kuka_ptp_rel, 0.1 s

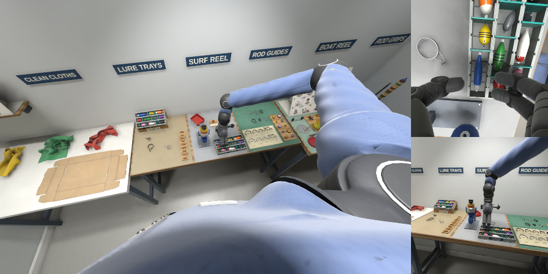R joints 76 46 -113 103 -60 -17 -33, 644 -283 49, 0 1 -100, -100 4 0, 47, tips 0 -37 160, 15 34 160, -15 32 160. Torso joints 915. Head -15 56. Camera 126 -26 936, 53 -14 -83, -26 -97 0

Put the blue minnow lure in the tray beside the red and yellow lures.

PTP_REL {A1 0.08, A2 0.01, A3 0.09, A4 0.06, A5 -0.15, A6 0.06, A7 0.06}
GRIP(46.5)
SET_thumb({thumb_x 0.0, thumb_y 1.0, thumb_z -0.4})
